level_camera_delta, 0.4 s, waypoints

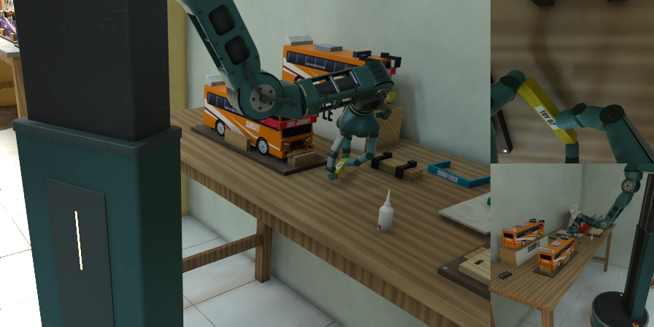R 268 442 1151, 1 100 7, 7 7 -100, 80, tips 0 -69 154, -10 -6 134, -56 32 153. Base. Camera 481, 1 36 93, 100 -3 0

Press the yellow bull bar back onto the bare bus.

R509482504487484457485t500509501i501500501m511493501
